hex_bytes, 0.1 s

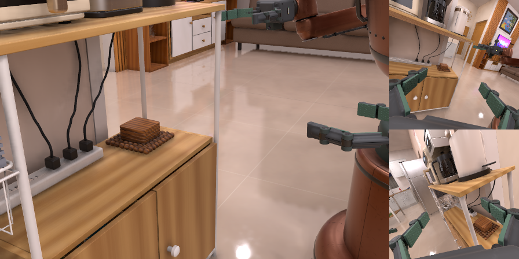R 101 126 1092, -82 7 -57, -57 6 82, 138. L 248 250 676, -61 7 79, 79 -3 62, 138. Camera 461, 0 37 93, 100 0 0

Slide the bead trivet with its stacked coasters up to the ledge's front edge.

7898028028008008000007947F9807800800800000
